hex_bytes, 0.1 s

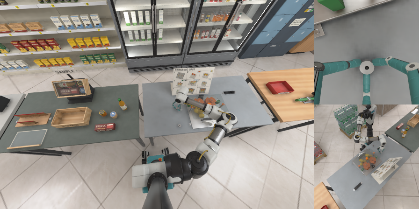R 211 998 509, 0 100 0, -64 0 -76, 24, tips 0 -19 199, 17 9 199, -16 9 199. Base. Camera 1014, 0 87 48, 100 0 0

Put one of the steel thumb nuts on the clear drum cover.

7FD7FF7E18087F77F2F23800800800800800800800800800800800800
